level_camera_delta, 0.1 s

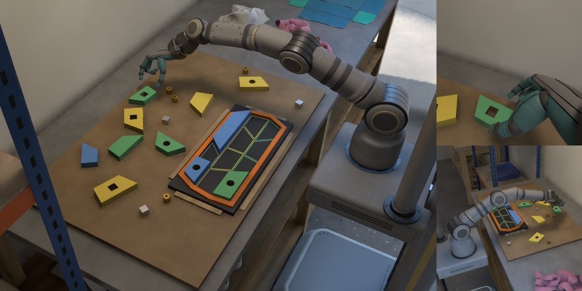R -195 888 1213, -31 85 -43, -81 0 59, 36, tips 13 6 104, 13 73 105, 5 37 62. Base. Camera 1798, 1 69 73, 100 -1 0

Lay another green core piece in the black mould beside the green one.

R499501501500501500501t500500500i500500500m500500500
